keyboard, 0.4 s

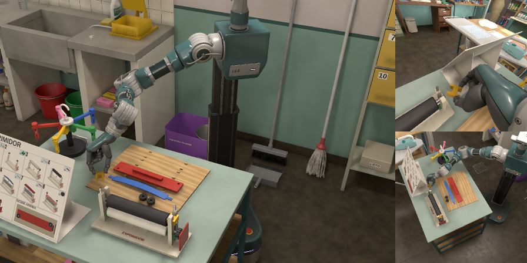R -328 977 1216, 7 91 -41, -99 0 -15, 13, tips 15 28 124, 15 66 125, 7 45 62, -10 42 56, -22 42 51. Base. Camera 1171, 1 55 83, 100 -2 0

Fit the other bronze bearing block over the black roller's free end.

> d13 r15 s20 i1 e16 x13
